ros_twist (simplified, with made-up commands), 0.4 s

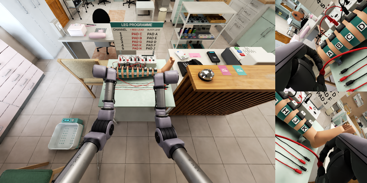R 654 -230 991, 1 -24 -97, 99 -11 4, 0, tips 15 35 108, 22 57 110, 5 45 63, -12 43 56, -28 40 51. L 695 264 990, 1 24 -97, -99 -12 -4, 0, tips 15 -36 108, 22 -57 109, 5 -45 62, -12 -43 56, -28 -40 51. Base. Head 0 60. Camera 227 0 1579, 50 0 -87, 0 -100 0

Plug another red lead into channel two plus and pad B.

right_twist: {linear: {x: -0.052, y: 0.103, z: 0.189}, angular: {x: 0.66, y: 0.08, z: 0.10}}
right_gripper: {position: 0.000}
right_thumb: {thumb_x: 0.000, thumb_y: 0.000, thumb_z: 0.000}
right_index: {index_x: 0.000, index_y: 0.000, index_z: 0.000}
right_middle: {middle_x: 0.000, middle_y: 0.000, middle_z: 0.000}
right_ring: {ring_x: 0.000, ring_y: 0.000, ring_z: 0.000}
right_little: {little_x: 0.000, little_y: 0.000, little_z: 0.000}
left_twist: {linear: {x: 0.068, y: 0.003, z: 0.187}, angular: {x: -0.67, y: 0.06, z: -0.10}}
left_gripper: {position: 0.001}
left_thumb: {thumb_x: 0.000, thumb_y: 0.000, thumb_z: 0.000}
left_index: {index_x: 0.000, index_y: 0.000, index_z: 0.000}
left_middle: {middle_x: 0.000, middle_y: 0.000, middle_z: 0.000}
left_ring: {ring_x: 0.000, ring_y: 0.000, ring_z: 0.000}
left_little: {little_x: 0.000, little_y: 0.000, little_z: 0.000}
cmd_vel: {linear: {x: 0.000, y: 0.000}, angular: {z: 0.000}}
head: {pan: 0.00, tilt: 0.00}
